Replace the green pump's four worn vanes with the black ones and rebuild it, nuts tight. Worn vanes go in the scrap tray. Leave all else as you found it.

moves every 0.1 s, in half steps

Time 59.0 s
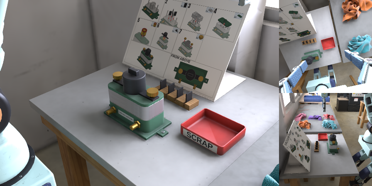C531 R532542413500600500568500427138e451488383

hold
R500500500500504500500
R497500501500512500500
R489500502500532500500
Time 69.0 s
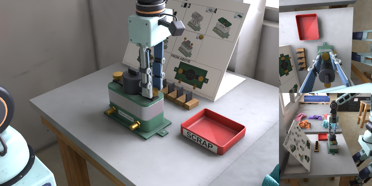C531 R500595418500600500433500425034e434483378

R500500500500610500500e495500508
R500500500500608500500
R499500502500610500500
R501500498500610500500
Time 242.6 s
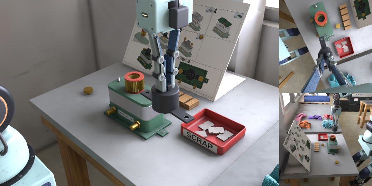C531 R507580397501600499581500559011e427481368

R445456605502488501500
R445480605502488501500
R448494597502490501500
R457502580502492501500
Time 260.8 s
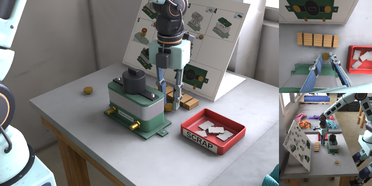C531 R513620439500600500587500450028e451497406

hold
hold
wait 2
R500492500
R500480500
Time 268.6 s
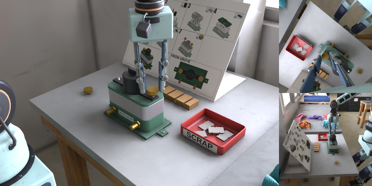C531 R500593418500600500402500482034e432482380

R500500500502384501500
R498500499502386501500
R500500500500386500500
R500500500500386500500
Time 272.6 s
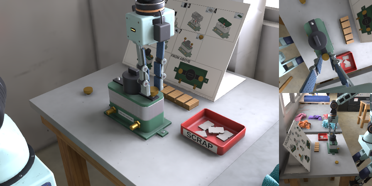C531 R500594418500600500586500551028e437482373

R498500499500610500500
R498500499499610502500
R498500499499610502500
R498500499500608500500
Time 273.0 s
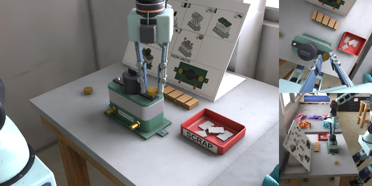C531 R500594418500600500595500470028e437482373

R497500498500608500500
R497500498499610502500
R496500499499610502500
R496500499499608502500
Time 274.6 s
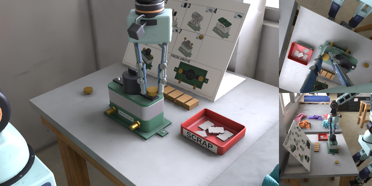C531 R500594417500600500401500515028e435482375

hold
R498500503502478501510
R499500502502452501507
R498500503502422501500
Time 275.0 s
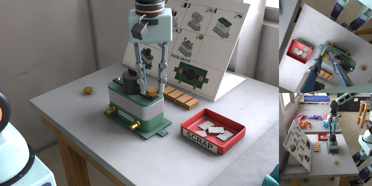C531 R500594418500600500400500499034e435482375

R500500500500400500500
R500500500500392500500
R500500500502392501500
R500500500502392501500
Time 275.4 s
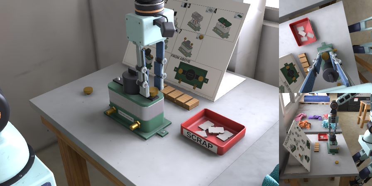C531 R500594418500600500430500428035e436482375

R500500500500390500500
R500500500500392500500
R500500500500392500500
R500500500500390500500
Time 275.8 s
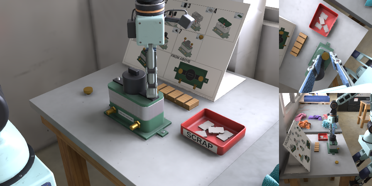C531 R500594418500600500506500400035e436482375

R500500500500392500500
R500500500500390500500
R500500500500390500500
R500500500500390500500
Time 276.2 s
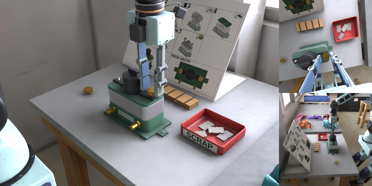C531 R500594418500600500578500437035e436482374

R500500500500390500500
R501500498500390500500
R500500500500392500500
R500500500500392500500
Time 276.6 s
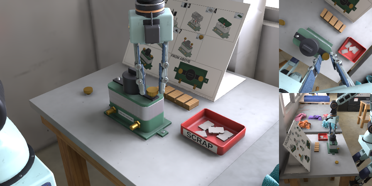C531 R500594418500600500599500515035e437482374

R500500500500392500500e505500492
R500500500500390500500
R501500498500390500500
R499500502502392501500
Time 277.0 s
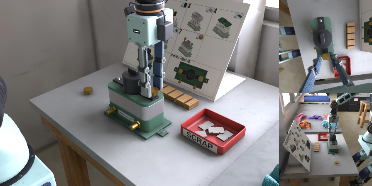C531 R500594418500600500564500577035e437482372

R500500500502390501500
R500500500500390500500
R500500500500396500500
R500500500500416500500
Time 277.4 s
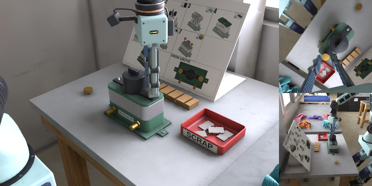C531 R500594418500600500478500597035e438482372

R500500500500442500487
R500500500500490500500
R500500500500536500500
R499500502500574500500
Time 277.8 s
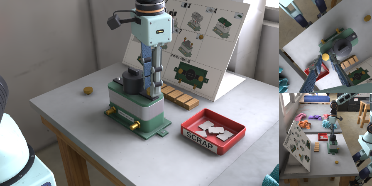C531 R500594418500600500466500594029e438482372

R500500500500598500500
R500500500500608500500
R500500500500610500490
R500500500500610500500
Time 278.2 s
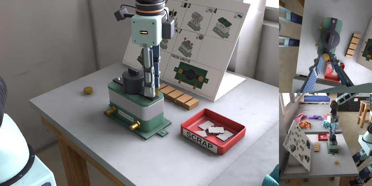C531 R500594418500600500542500591028e438482373

R500500500498610499500
R500500500498610499500
R498500499500610500500
R498500499500608500500
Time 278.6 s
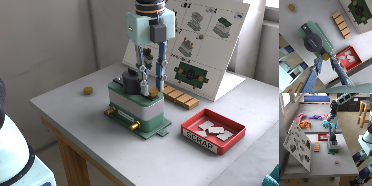C531 R500594418500600500596500529028e437482373

R498500499500608500500
R498500499500608500500
R498500499499608502500
R498500499499610502500
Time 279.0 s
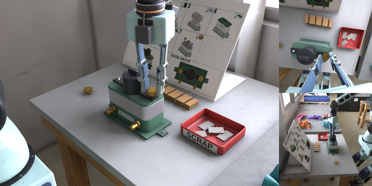C531 R500594418500600500586500449028e437482374

R498500499499610502500
R496500499500610500500
R496500499500610500500
R496500499499608502500
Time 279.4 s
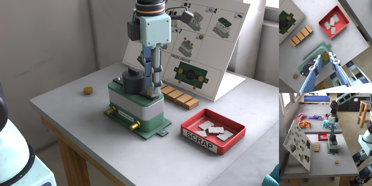C531 R500594418501600500520500402028e436482374

R497500501499608502500
R497500501499610502500
R497500501499610502500
R497500501499610502500
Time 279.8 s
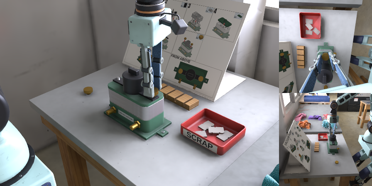C531 R500594418501600500442501419028e436482375

R496500502499608502500
R496500502499608502500
R496500502500604500500
R499500502502586501500
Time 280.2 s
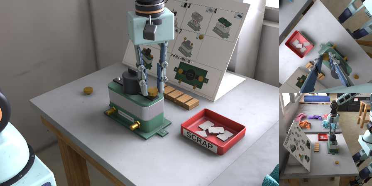C531 R500594417501600500401501487028e435482375

R499500502502562501500
R499500502500532500500
R499500502500510500500
hold
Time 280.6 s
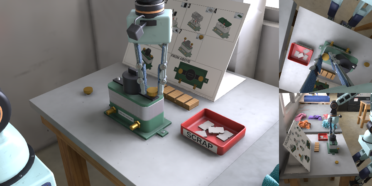C531 R500595417501600500401501516028e435482376

hold
R499500502500476500510
R499500502500450500507
R499500502500424500500
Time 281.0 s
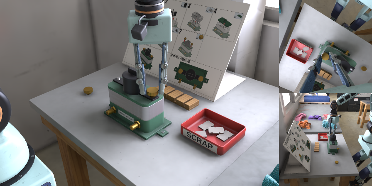C531 R500595418501600500400501504033e435482376

R500500500502402501500
R500500500502392501500
R500500500500390500500
R500500500500390500500
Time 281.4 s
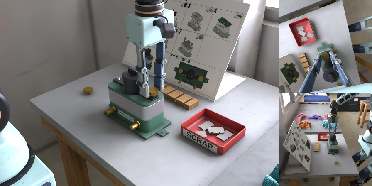C531 R500595418500600501430500428035e435482375

R500500500500392500500
R501500498500390500500
R500500500500390500500
R500500500500390500500
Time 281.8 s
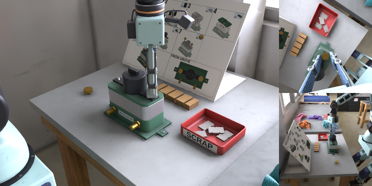C531 R500595418500600500506500400035e436482375

R500500500500390500500
R500500500500392500500
R500500500500392500500
R500500500500390500500e505502492
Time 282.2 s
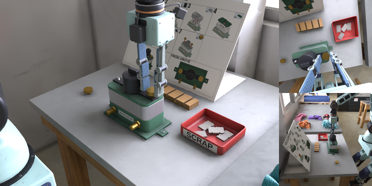C531 R500595418500600500578500437035e436482374

R501500498500390500500
R501500498500390500500
R499500502500392500500
R499500502500392500500
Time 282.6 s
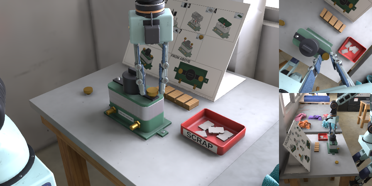C531 R500594418500600500600500504035e437482373

R500500500500390500500
R501500498500392500500
R500500500500390500500
R500500500500390500500
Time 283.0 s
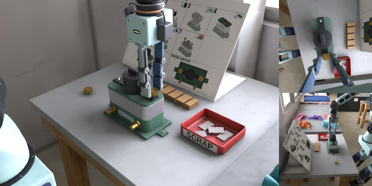C531 R500594418500600500556500583035e437482373

R500500500502390501500
R500500500502390501500
R500500500500396500500
R500500500500416500500
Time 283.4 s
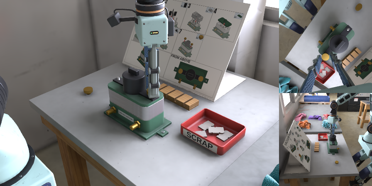C531 R500594418500600500477500597035e438483372

R500500500500444500487
R500500500500490500500
R500500500500536500500
R499500502500574500500
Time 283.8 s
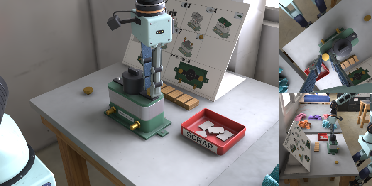C531 R500594418500600500467500594028e438483372

R499500502500598500500
R500500500500608500491
R500500500500610500500
R500500500498608499500
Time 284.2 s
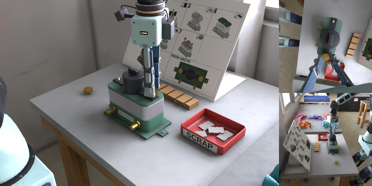C531 R500595418500600500543500590028e437483373

R500500500498608499500
R498500499500608500500
R498500499500610500500
R498500499500610500500
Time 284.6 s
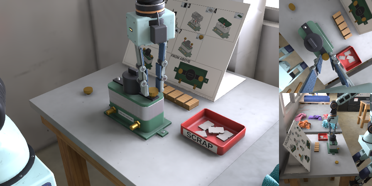C531 R500595418500600500595500530028e437482373

R498500499500610500500
R498500499500610500500
R498500499499610502500
R498500499499610502500
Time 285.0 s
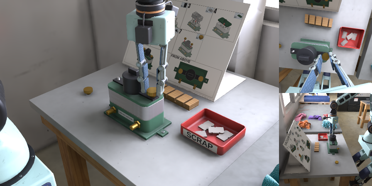C531 R500595418500600500586500449028e437482374

R498500499500608500500
R497500501500608500500
R497500501499610502500
R497500501499610502500
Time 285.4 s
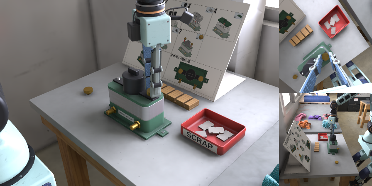C531 R500595418500600500531500405028e436482374

R497500501500608500500
R497500501500610500500
R497500501499610502500
R497500501499610502500
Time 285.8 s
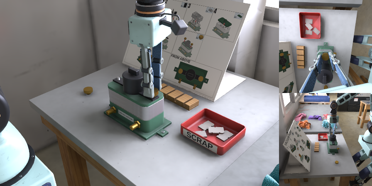C531 R500595418500600500441500419028e436482375

R497500501500608500500
R497500501500608500500
R497500501499604502500
R499500502500586500500
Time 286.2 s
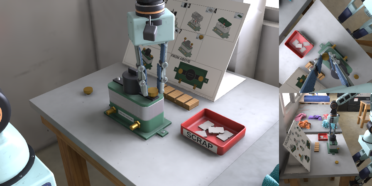C531 R500595418500600500401500487028e435482375

R499500502500560500500
R499500502500534500500
hold
hold
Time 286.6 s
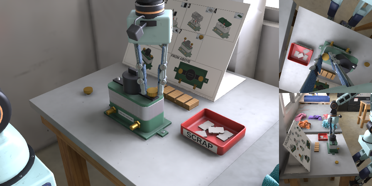C531 R500595418501600500401501516028e435482376

R499500502500476500510
R499500502500450500507
R499500502500424500500
R500500500500402500500
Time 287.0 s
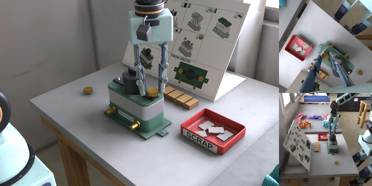C531 R500595418501600500402501482035e435482375

R500500500500390500500
R500500500500390500500
R500500500500390500500
R500500500499392502500
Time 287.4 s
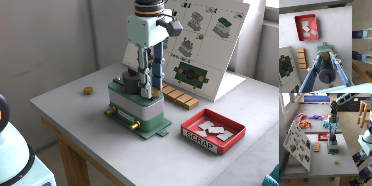C531 R500595418501600500447500415035e435482375

R500500500499392502500
R503500499502392501500
R501500498502390501500
R500500500500390500500e505500492
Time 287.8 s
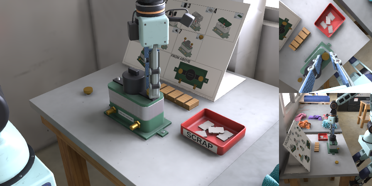C531 R500595418500600500527500404035e436482375

R499500502500390500500
R501500498500392500500
R500500500500390500500
R500500500500388500500
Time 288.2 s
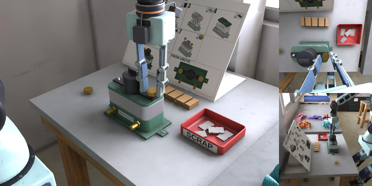C531 R500595418500600500590500456035e437483374

R500500500500390500500
R500500500500392500500
R500500500500390500500
R498500499500390500500
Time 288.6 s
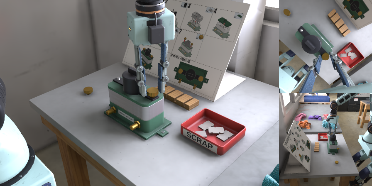C531 R500595418500600500593500537035e437483373

R500500500500390500500
R500500500502390501500
R500500500502390501500
R500500500500390500500
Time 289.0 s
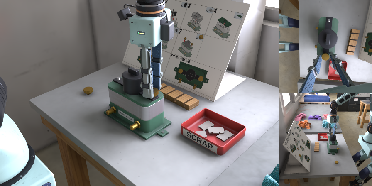C531 R500595418500600500535500594035e438483372

R500500500500390500500
R500500500500394500500
R500500500500414500500
R500500500500440500500e507500490
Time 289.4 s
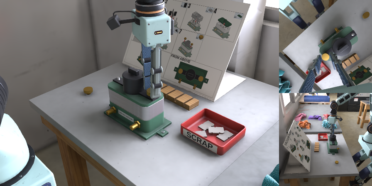C531 R500595418500600500461500592035e438483372

R500500500500468500500
hold
hold
hold
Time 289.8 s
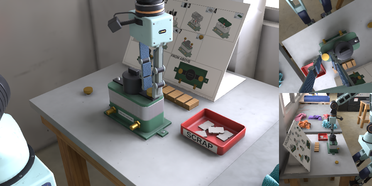C531 R500595418500600499449501586035e439483371

R500500500502522501483
R500500500500548500500
R500500500500572500500
R499500502500588500500
